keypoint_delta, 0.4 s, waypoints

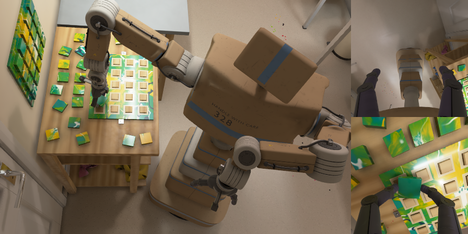R -168 1272 692, -5 100 4, 38 -2 93, 45, tips 0 -31 146, 0 30 146. L 270 1033 235, 0 100 0, -92 0 38, 126, tips 0 75 146, 0 -74 147. Base. Camera 1328, 12 89 44, 99 -14 0

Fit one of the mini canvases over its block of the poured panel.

R488505545540500500488502480t500512497i500485496 L500500500500500499500500499 B500500500
